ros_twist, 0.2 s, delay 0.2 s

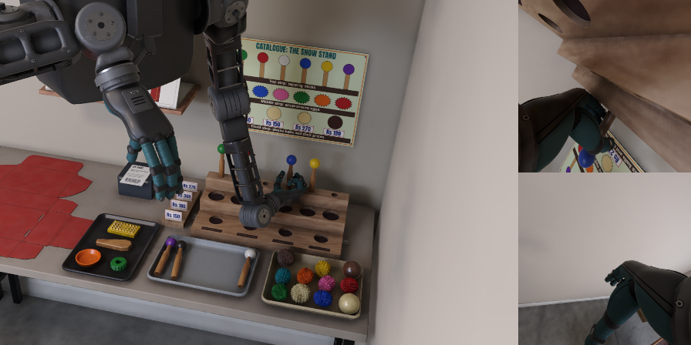R 422 -201 668, 0 0 -100, 100 0 0, 96, tips 15 -12 123, 21 106 124, 4 106 125, -13 107 122. L 18 576 153, -66 68 32, -62 -73 28, 29, tips 15 -25 124, 22 -69 125, 5 -69 125, -10 -40 66. Base. Camera 1091 -641 1170, -60 60 -53, 68 73 7

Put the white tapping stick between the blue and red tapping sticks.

right_twist: {linear: {x: 0.000, y: 0.000, z: 0.000}, angular: {x: 0.00, y: 0.00, z: 0.00}}
right_gripper: {position: 0.096}
right_thumb: {thumb_x: 0.000, thumb_y: 0.000, thumb_z: 0.000}
right_index: {index_x: 0.000, index_y: 0.000, index_z: 0.000}
right_middle: {middle_x: 0.000, middle_y: 0.000, middle_z: 0.000}
right_ring: {ring_x: 0.000, ring_y: 0.000, ring_z: 0.000}
left_twist: {linear: {x: 0.044, y: -0.047, z: 0.014}, angular: {x: 0.00, y: 0.00, z: 0.00}}
left_gripper: {position: 0.028}
left_thumb: {thumb_x: 0.000, thumb_y: -0.006, thumb_z: 0.000}
left_index: {index_x: 0.000, index_y: 0.000, index_z: 0.000}
left_middle: {middle_x: 0.000, middle_y: 0.000, middle_z: 0.000}
left_ring: {ring_x: 0.000, ring_y: 0.000, ring_z: 0.000}
cmd_vel: {linear: {x: 0.000, y: 0.000}, angular: {z: 0.00}}
